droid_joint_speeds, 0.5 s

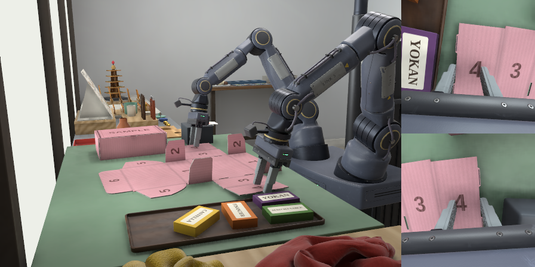R joints 6 23 -2 98 -14 45 0, 506 -266 24, 21 13 -97, 0 -99 -14, 42. L joints 1 22 -6 101 -13 44 1, 498 262 25, 22 -12 -97, 2 -99 13, 42. Torso joints 350. Base. Camera 985 1124 377, -33 -92 -21, -94 35 -2

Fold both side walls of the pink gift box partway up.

[-0.02, -0.13, 0.08, -0.03, 0.14, 0.11, 0.02, 0.64, -0.02, -0.13, 0.08, -0.03, 0.13, 0.11, 0.00, 0.63, 0.000, 0.000, 0.000, 0.000]
